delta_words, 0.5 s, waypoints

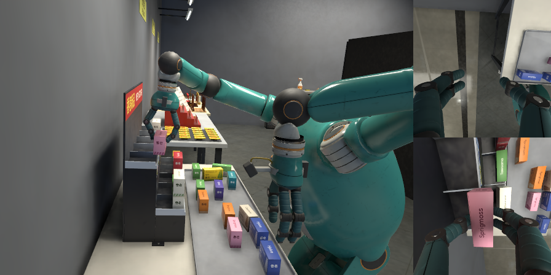R -136 234 1045, -9 100 -1, 99 9 7, 32, tips 0 -24 146, 12 25 147, -12 25 147. L 163 301 600, 1 100 0, -11 1 99, 62, tips 0 40 145, 12 -39 146, -12 -39 146. Base. Camera 1293, 1 21 98, 100 -6 0

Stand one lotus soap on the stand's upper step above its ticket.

R left 28 down 3 near 16 ccw 2 close 14t500509498i500492498m500492498 L right 0 tipaway 0 close 1t500499501i500501500m500501500 B500500500
